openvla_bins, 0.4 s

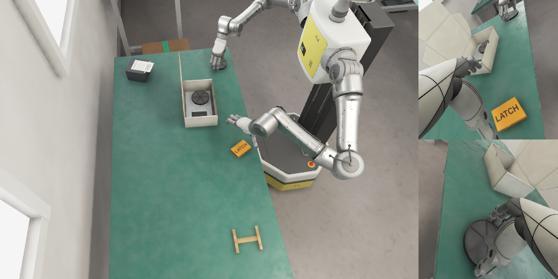R 63 -469 1825, -2 54 84, -41 76 -50, 94, tips 9 -7 133, 25 102 136, 6 104 135, -11 100 131. L 165 -24 1411, -1 54 84, 64 65 -41, 104, tips 6 38 116, 25 -141 113, 6 -142 113, -12 -142 109. Base. Camera 1296, 1 -54 -84

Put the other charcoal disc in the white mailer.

129 114 107 128 128 128 194 127 128 129 128 128 128 128 128 128 129 127 128 128 142 151 128 128 128 255 129 120 131 128 139 138 128 139 137 128 139 136 128 128 128
